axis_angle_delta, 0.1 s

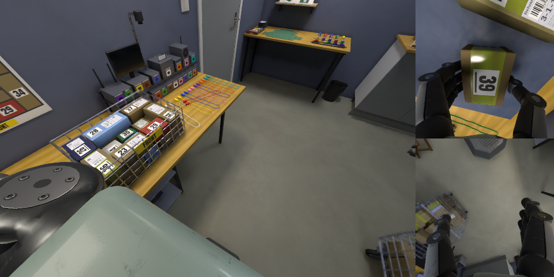R 438 -304 395, 0 0 -100, 48 88 0, 126, tips 0 -75 145, 23 74 147, 0 74 147, -23 74 147. L -280 764 57, 0 0 -100, -22 98 0, 74, tips 0 47 145, 23 -45 147, 0 -45 147, -23 -44 147. Base. Head 29 49. Camera 119 39 615, 58 32 -75, 48 -88 0

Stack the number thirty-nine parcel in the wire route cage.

right position: 0.0 0.0 0.0; index: 0.0 0.0 0.0; middle: 0.0 0.0 0.0; ring: 0.0 0.0 0.0
left position: 0.2 0.1 2.8; rotation: -0.14 0.01 0.99 0.5; gripper: 5.8; thumb: 0.0 -1.4 -0.1; index: 0.0 0.9 0.0; middle: 0.0 1.0 -0.1; ring: 0.0 0.9 0.0
base: 0.0 0.0 0.0
